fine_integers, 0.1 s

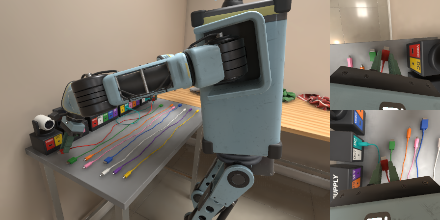R 457 -349 885, 6 -41 -91, -99 -13 0, 20. L 574 272 852, 19 37 -91, 90 -44 1, 20. Base. Camera -19 771 1320, 31 -87 -39, -94 -35 4
45659,-34931,88490,21251,-18605,4681,1974,57354,27208,85164,-24382,-15187,-5403,1987,0,0,0

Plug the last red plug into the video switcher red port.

46754,-29462,88690,22730,-17098,5000,0,56957,27395,85864,-25718,-13341,-5687,0,-1,1,2
